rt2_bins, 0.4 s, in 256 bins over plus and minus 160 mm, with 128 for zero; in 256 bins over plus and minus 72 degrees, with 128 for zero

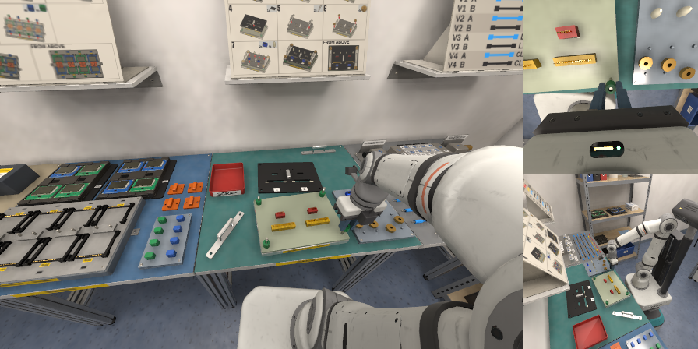R 298 -84 80, 0 0 -100, 21 -98 0, 18. Base. Camera 6 155 549, 73 4 -68, 6 -100 0

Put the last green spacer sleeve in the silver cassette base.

0 128 128 120 128 128 128 255 128 128 128
